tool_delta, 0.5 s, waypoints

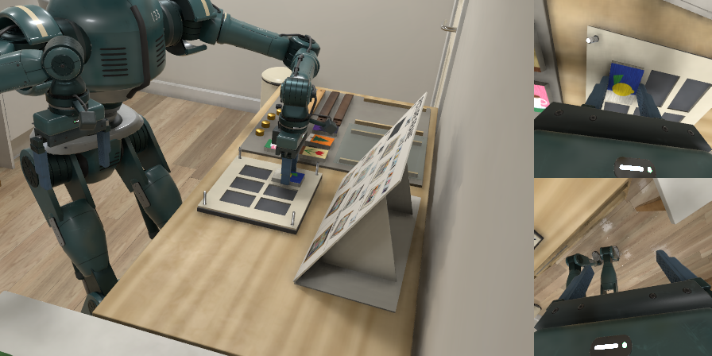R -308 529 889, 0 100 -1, -65 -1 -76, 110. L 100 673 1175, 1 100 0, -30 0 -95, 49. Base. Camera 1504, 4 51 86, 100 -7 0

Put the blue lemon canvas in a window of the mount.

R500500500 L500500503500500500515 B500500500
